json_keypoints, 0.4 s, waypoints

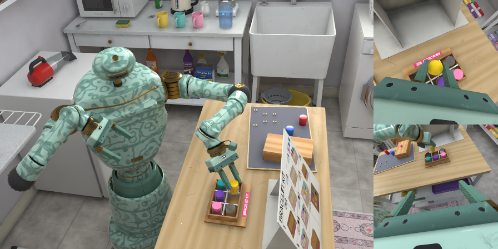R 398 -98 1101, 45 64 -62, 80 -60 -4, 110. L 640 223 968, 61 15 -78, 22 -98 -1, 34. Base. Camera 1510 -268 2013, -74 28 -61, 42 91 -8
{"right": {"points": [343.9, -175.6, 1174.9, 346.7, -59.2, 1103.7, 450.2, -137.5, 1098.3]}, "left": {"points": [567.7, 205.7, 1062.1, 646.5, 196.8, 968.0, 634.4, 249.9, 968.6]}, "base": [0.0, 0.0, 0.000]}

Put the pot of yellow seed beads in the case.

{"right": {"points": [342.6, -174.6, 1175.6, 345.8, -58.6, 1103.6, 449.5, -136.9, 1099.6]}, "left": {"points": [570.6, 199.5, 1043.8, 646.5, 206.9, 950.6, 642.2, 226.4, 950.7]}, "base": [0.1, -0.5, 0.000]}
